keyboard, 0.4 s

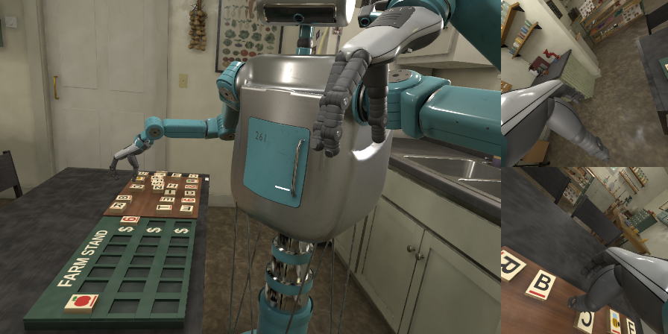R -439 401 1149, 0 100 -1, -100 0 6, 50, tips 15 14 125, 21 79 125, 4 79 126. L 118 51 344, 0 100 0, 73 0 68, 96, tips 15 12 123, 21 -106 124, 4 -106 125. Base. Camera 1234, 2 27 96, 100 -9 0

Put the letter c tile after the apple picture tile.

R> d7 f2 w32 e37
